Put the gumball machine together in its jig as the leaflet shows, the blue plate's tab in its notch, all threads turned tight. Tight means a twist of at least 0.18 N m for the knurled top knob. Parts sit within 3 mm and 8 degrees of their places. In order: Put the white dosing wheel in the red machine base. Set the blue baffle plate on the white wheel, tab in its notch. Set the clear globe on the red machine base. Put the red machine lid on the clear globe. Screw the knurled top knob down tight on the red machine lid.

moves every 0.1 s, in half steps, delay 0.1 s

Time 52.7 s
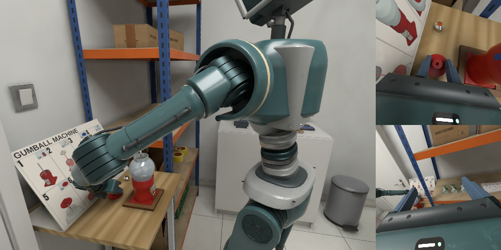C517 R557502518400507502502501600110e617571498 L427628429514571569598500479031e458547342

hold
hold
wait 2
L500488500
L500472500
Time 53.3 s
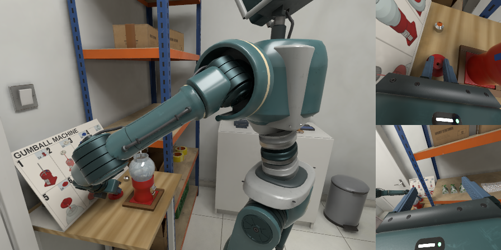C517 R557502518400507502502501600110e617571498 L427628429514571569598500479023e458547342

L501450496
L501434487
L505420474500504500500
L506410462
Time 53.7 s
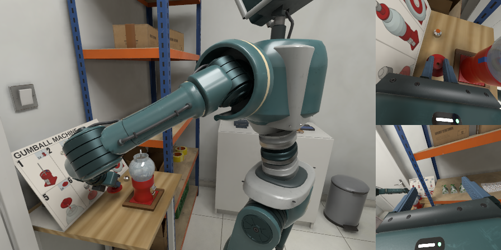C517 R557502518400507502502501600110e617571498 L427618428514571569598501480023e457540337

L507406456502504498500
L508404455502506498500
L513406458500506500500
L522406460500506500500
